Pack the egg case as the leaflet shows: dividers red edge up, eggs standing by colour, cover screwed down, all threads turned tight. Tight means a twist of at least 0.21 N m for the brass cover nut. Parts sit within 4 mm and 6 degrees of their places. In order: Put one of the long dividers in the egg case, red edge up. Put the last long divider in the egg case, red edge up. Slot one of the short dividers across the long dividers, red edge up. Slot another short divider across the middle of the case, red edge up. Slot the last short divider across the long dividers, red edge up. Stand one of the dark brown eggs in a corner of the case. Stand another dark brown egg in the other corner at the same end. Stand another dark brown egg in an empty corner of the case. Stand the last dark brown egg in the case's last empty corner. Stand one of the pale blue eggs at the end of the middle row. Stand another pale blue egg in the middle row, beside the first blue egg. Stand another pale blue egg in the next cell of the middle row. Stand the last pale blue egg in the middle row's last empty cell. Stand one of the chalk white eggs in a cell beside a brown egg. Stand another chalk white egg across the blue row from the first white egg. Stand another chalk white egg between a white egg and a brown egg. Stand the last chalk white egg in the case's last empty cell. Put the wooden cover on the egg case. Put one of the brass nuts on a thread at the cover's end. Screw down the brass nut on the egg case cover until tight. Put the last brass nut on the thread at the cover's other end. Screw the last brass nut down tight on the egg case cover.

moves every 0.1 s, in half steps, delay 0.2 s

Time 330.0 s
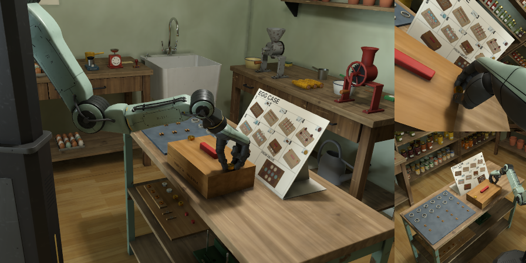C522 R533642536500600500596500529017t520538648i531574649m509575650r487552568e421600527

R500498500498560501500
R500498500500562500500
R499498498500562500500
R499498498498562501500
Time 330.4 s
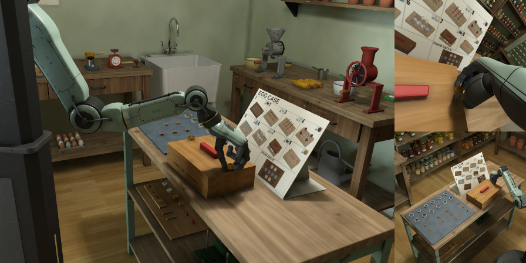C522 R533643536500600501597500476017t520538648i531574649m509575650r487552568e419601532

R499498498498566501500
R499498498498570501500
R499498498498570501500t505534485
R499498498500570500500
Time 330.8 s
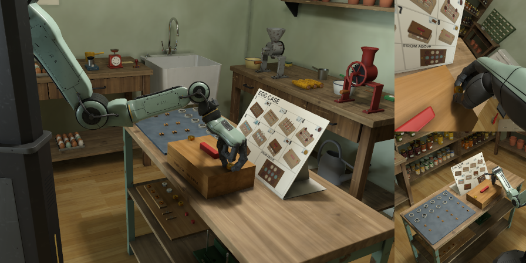C522 R533643536500600500577500436017t520538648i531574649m509575650r487552568e423598538

R499498496500570500500
R501498496499570503500
R501498496499568503500
R499498496500564500500
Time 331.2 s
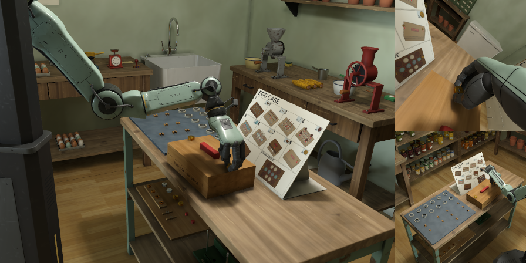C522 R534643536500600500527500404017t521538648i531574649m509574649r487552568e435590544

R499498496500560500500
R499498496501552502500
R499498496501544502500
R499498496501540502500t503526491i497488496m499488495
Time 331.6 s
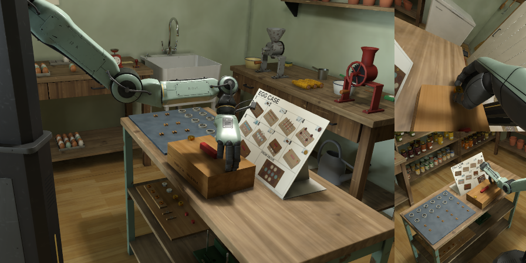C522 R534643536501600500489500401017t521538648i531574649m509574649r487552568e449577548

R499498496501530502500t501509498i499496499m500496499
R497498497503520501500t500499500i500501500m500501500
R497498497
Ri500501500
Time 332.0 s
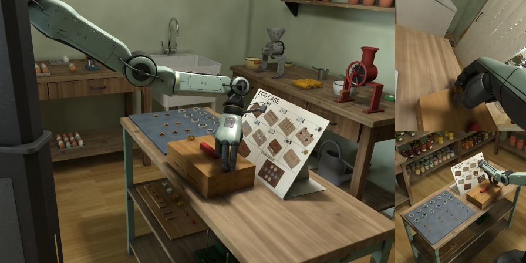C522 R534642536500600500466500406020t520536649i531574649m509575650r487552568e458565549

Rt501501499i500501500m500501500
Rt501500499i500503500m500503500
R500500500500500500500t500496499i500506500m500506500r500498503
R500500500500494500500t500496500r500497507
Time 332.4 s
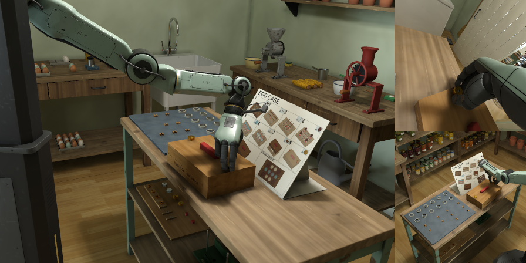C522 R534642536500600500465500406024t520533648i531576649m509576650r487552568e459565548

R500500500500478500500t499496500m500504500r500497508
R498500501500466500500t499499501i500502501r500498507
R496500501500464500500r500499505
R498502501500458500500
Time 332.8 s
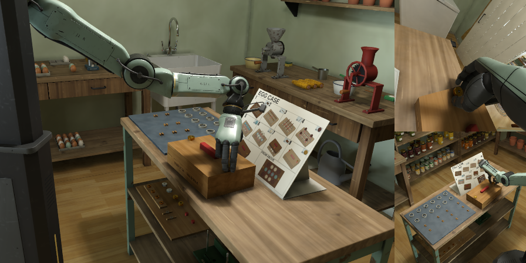C522 R534642536500600500479500402034t520529648i531582649m509582650r487549576e453572548

R500502500500448500500r500500502
R498500501499442498500
R498500501499436498500
R498500501500430500500
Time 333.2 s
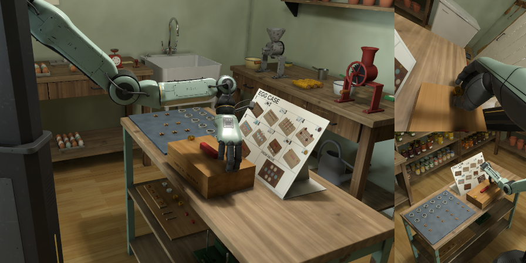C522 R534642536499600500517500401034t519530649i531582650m509582650r487548579e441586546

R500500500500428500500
R500502500501428497500
R499502498501432497500
R499500498502432499500
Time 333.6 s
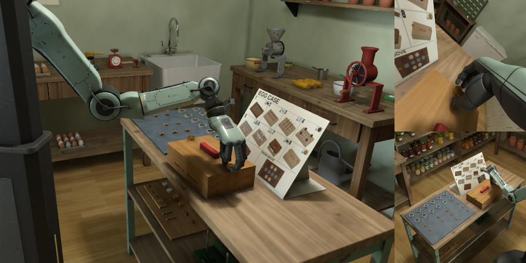C522 R534642536499600500566500425034t519530649i531582650m509582650r487548579e427596540

R500500500502434499500
R500502500502436499500
R500502500502436499500
R500500500502436499500
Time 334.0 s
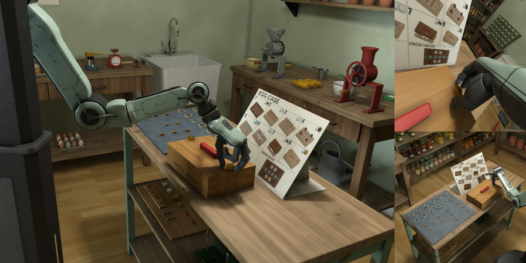C522 R533642536499600499594501467034t519530649i531582650m509582650r487548579e420600534

R500500500502438499500
R500500500502438499500
R502500499502438499500
R501502497503438501500
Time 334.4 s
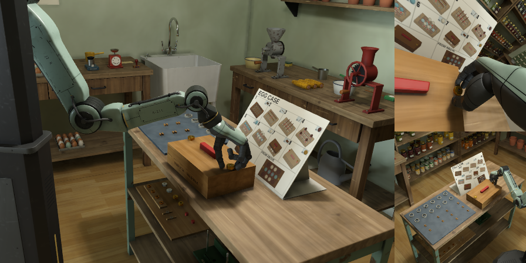C522 R533642536500600498599500515034t519530649i531582650m509582650r487548579e420600529

R501500497503436501500
R500500500503432501500
R500500500503430503500
R502500499503428503500
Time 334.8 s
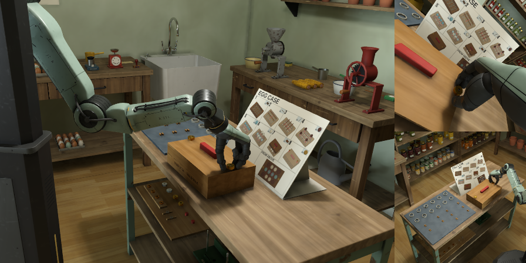C522 R533642536501600498579500561034t519530649i531582650m509582650r487548579e427596524

R500500500503428501500
R500500500503432501500
R500500500501438502500t500501500i500498500
R500500500501446502500t500505500i500495500m500496500
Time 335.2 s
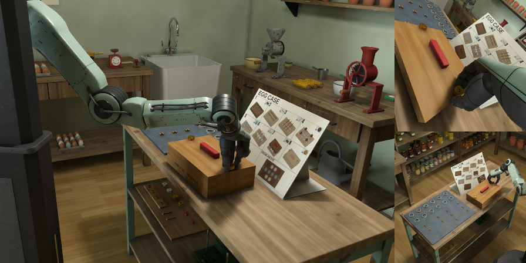C522 R534642536501600499536500593034t519530649i531582650m509582650r487548579e442585519

R500500500501454502500t500508500i500494500m500493500
R499500498501460502500t500505500i500494500m500490500
R497498499500464500500t500505500i500494500m500495500
R498498501498480501500t500502500i500499500m499500500
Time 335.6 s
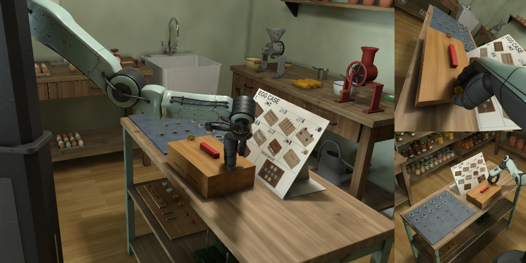C522 R534642536501600500500500600023t520535649i531577650m509577650r487548579e455571518

R498500501499494503500t501516495i499494497m499494496r500500498
Rt503529489i498488495m499488494r500500496
Rt503530488i498487495m500486494
Rt504533486i497485495m499484493r500500496
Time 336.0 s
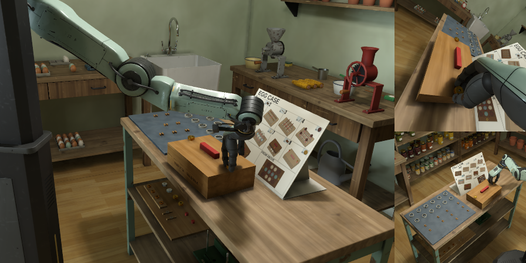C522 R534643536500600500490500600018t519538648i531574649m508576649r487548577e459566518

R499498503500504500500t504534486i497484495m499483493r500500497
R499498503499520498500r500500497
R501498502499534498500r500501497
R501498502500540500500i497484494r500501497
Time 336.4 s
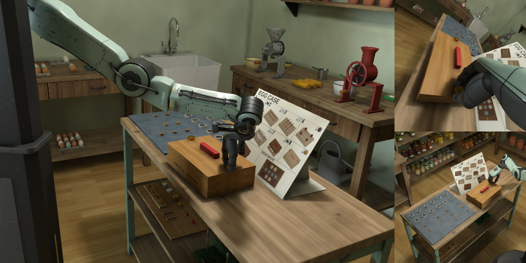C522 R534643536500600500497500600017t520538648i531574649m507575649r487548573e456570518

R500498500500546500500t503531488i497486495m500485494r500501497
R500498500500554500500t502526491i498489496m500488495r500501497
R500498500499560498500
R500498500499566498500t503529488i498487495m500486493r500501498
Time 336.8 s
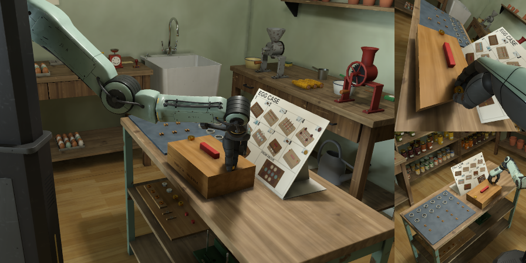C522 R533642536499600500532501595018t520538648i531574650m507575649r487550569e444583519

R500498500499568498500t503533486i497485494m500484492r500502499
R500498500499570498500t503534485i497484494
R500498500500570500500
R502498499500568500500
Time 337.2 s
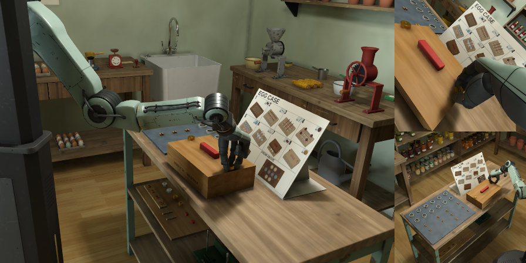C522 R533643536500600500575501567017t519539648i531574649m508575649r487552567e429595523

R502498499499558498500
R502496499499532498500
hold
hold
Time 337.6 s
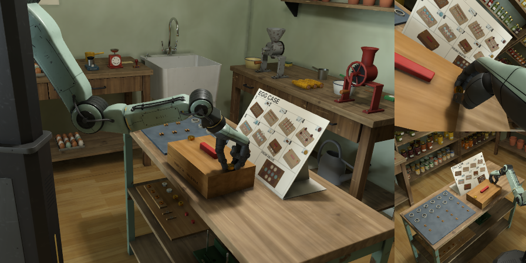C522 R533643536500600500595500532017t518539648i531574649m508576649r487552567e422599527

R501498497500526500500
R501498497500552500500
R501498497498560501500
R501498497498562501500
